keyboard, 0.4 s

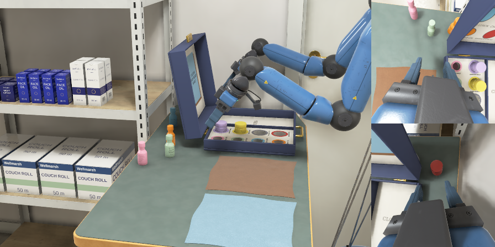R 173 546 2005, -62 79 -2, -4 0 100, 58. L 82 519 1498, -53 83 19, 33 -1 94, 57. Base. Camera 661, -1 33 94, 100 2 0

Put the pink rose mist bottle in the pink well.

L> a67 r1 s35 i1 q3 j2
